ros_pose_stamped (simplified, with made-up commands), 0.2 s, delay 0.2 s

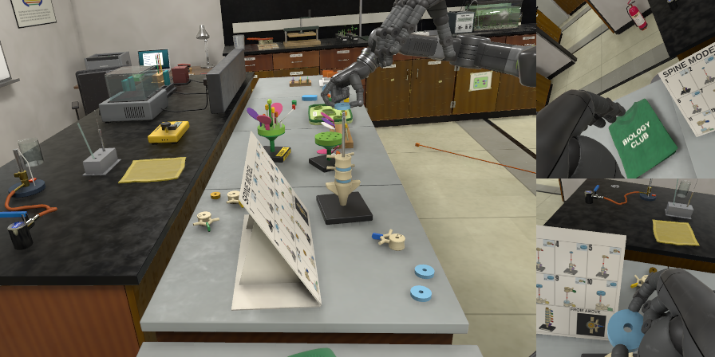R 470 -451 316, 21 45 -87, 91 -42 0, 23, tips 17 21 107, 17 73 108, 7 45 63, -10 43 56, -22 41 51. L 500 -5 522, 0 0 -100, -100 0 0, 96, tips 15 12 123, 21 -106 124, 4 -106 125, -13 -107 122, -28 -104 102. Base. Camera 857 669 638, -13 -90 -40, -98 18 -7
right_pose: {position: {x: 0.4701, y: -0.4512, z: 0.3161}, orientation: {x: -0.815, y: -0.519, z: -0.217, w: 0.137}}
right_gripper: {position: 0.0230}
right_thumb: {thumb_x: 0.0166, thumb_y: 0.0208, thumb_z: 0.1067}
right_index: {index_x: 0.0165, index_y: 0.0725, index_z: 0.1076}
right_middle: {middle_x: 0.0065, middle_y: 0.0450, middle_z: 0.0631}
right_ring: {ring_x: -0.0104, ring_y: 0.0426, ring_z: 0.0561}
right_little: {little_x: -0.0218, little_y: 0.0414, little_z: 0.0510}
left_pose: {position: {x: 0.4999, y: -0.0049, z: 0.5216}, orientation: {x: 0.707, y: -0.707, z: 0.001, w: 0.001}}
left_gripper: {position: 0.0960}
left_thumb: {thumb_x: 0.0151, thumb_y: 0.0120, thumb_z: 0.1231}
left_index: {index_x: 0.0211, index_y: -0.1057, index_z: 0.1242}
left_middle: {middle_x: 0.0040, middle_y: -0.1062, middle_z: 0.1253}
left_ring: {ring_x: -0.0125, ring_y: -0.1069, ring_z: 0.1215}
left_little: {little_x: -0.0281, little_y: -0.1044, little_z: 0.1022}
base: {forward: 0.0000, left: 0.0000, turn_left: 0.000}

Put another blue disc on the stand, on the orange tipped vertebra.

right_pose: {position: {x: 0.4696, y: -0.4429, z: 0.3052}, orientation: {x: -0.815, y: -0.519, z: -0.217, w: 0.138}}
right_gripper: {position: 0.0079}
right_thumb: {thumb_x: 0.0171, thumb_y: 0.0278, thumb_z: 0.1045}
right_index: {index_x: 0.0176, index_y: 0.0651, index_z: 0.1054}
right_middle: {middle_x: 0.0065, middle_y: 0.0446, middle_z: 0.0631}
right_ring: {ring_x: -0.0106, ring_y: 0.0429, ring_z: 0.0557}
right_little: {little_x: -0.0213, little_y: 0.0411, little_z: 0.0515}
left_pose: {position: {x: 0.5001, y: -0.0050, z: 0.5215}, orientation: {x: 0.708, y: -0.707, z: 0.001, w: 0.001}}
